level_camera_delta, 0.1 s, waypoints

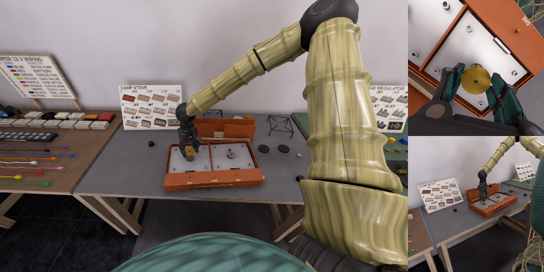R -76 581 521, 0 100 0, -87 0 -49, 58. Base. Head -18 43. Camera 693, 0 68 74, 100 0 0

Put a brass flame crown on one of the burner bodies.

R500508500501498500489 B500500500 E501500
